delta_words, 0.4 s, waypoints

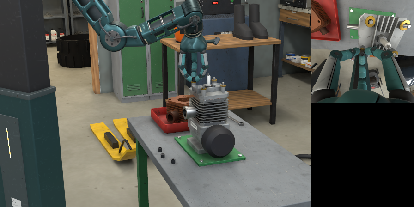R 123 405 1601, 0 100 0, -15 0 -99, 14, tips 0 -16 152, 14 8 152, -12 7 152. Base. Camera 664, -1 30 95, 100 3 0

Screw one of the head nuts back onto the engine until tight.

R right 1 down 1 cw 17 close 14t500511496i487492493m513493492 B500500500
